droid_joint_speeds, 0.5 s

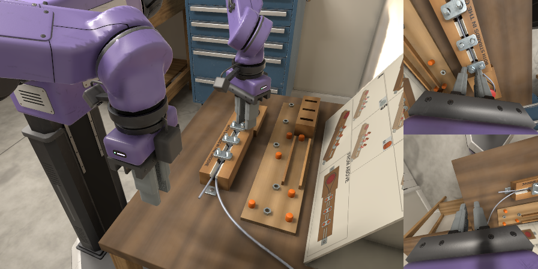R joints 160 53 25 122 -34 -87 68, 418 -277 143, 0 0 -100, 1 100 0, 18. L joints 135 10 41 106 -30 -60 135, 452 57 59, 0 0 -100, -87 50 0, 20. Torso joints 707. Base. Camera 623 -520 472, -36 71 -60, 91 42 -5

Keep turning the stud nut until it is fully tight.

[0.01, 0.00, 0.00, 0.00, 0.00, -0.01, 0.00, 0.81, -0.33, 0.24, 0.37, -0.07, -0.35, -0.37, -1.44, 1.00, -0.002, 0.000, 0.000, 0.000]
